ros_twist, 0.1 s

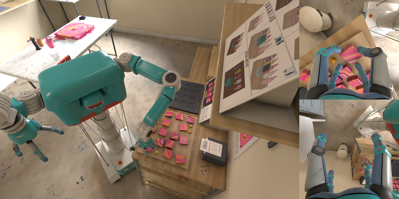R 343 -242 1268, 0 1 -100, 0 100 1, 126, tips 0 -73 123, 72 0 123, 0 72 123, -72 0 123. L 442 134 905, -1 0 -100, -66 -75 0, 55, tips 0 34 123, 34 0 123, 0 -34 123, -34 0 123. Base. Camera 775 -26 1781, -55 33 -76, 56 83 -4

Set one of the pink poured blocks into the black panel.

right_twist: {linear: {x: 0.000, y: 0.000, z: 0.000}, angular: {x: 0.00, y: 0.00, z: 0.00}}
right_gripper: {position: 0.126}
right_thumb: {thumb_x: 0.000, thumb_y: 0.000, thumb_z: 0.000}
right_index: {index_x: 0.000, index_y: 0.000, index_z: 0.000}
right_middle: {middle_x: 0.000, middle_y: 0.000, middle_z: 0.000}
right_ring: {ring_x: 0.000, ring_y: 0.000, ring_z: 0.000}
left_twist: {linear: {x: -0.013, y: 0.006, z: -0.019}, angular: {x: 0.00, y: 0.00, z: 0.00}}
left_gripper: {position: 0.055}
left_thumb: {thumb_x: 0.000, thumb_y: 0.000, thumb_z: 0.000}
left_index: {index_x: 0.000, index_y: 0.000, index_z: 0.000}
left_middle: {middle_x: 0.000, middle_y: 0.000, middle_z: 0.000}
left_ring: {ring_x: 0.000, ring_y: 0.000, ring_z: 0.000}
cmd_vel: {linear: {x: 0.000, y: 0.000}, angular: {z: 0.00}}
